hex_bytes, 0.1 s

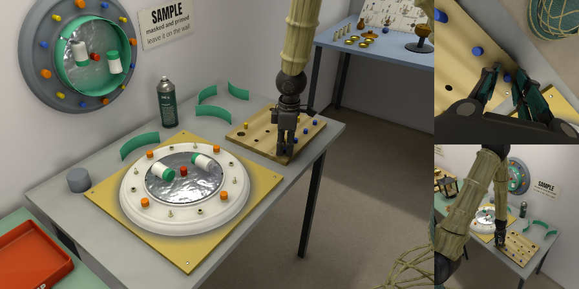R 199 670 891, 1 100 0, -20 0 -98, 33. Base. Camera 691, -2 59 81, 100 3 0

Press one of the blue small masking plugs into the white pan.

7FE8047FC800800800FF0800800800
